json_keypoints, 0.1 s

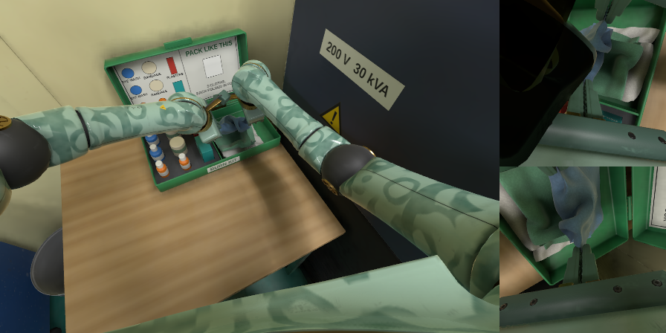R 650 -118 103, 41 -5 -91, 90 16 40, 2. L 630 -11 102, 54 -30 -79, -84 -26 -48, 2. Base. Head -11 56. Camera 124 -14 616, 55 -11 -83, -20 -98 0
{"right": {"points": [600.9, -111.7, 212.1, 640.3, -119.4, 98.5, 660.4, -115.9, 107.3]}, "left": {"points": [565.4, 24.9, 196.8, 620.7, -14.0, 97.0, 639.2, -8.3, 107.5]}, "base": [0.0, 0.0, 0.000], "head": [-0.199, 0.980]}

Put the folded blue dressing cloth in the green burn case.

{"right": {"points": [597.7, -112.1, 208.4, 631.7, -121.2, 93.0, 654.0, -116.6, 101.9]}, "left": {"points": [558.1, 23.2, 190.7, 611.8, -15.8, 90.0, 632.4, -9.2, 101.4]}, "base": [0.1, 0.0, -0.001], "head": [-0.198, 0.980]}
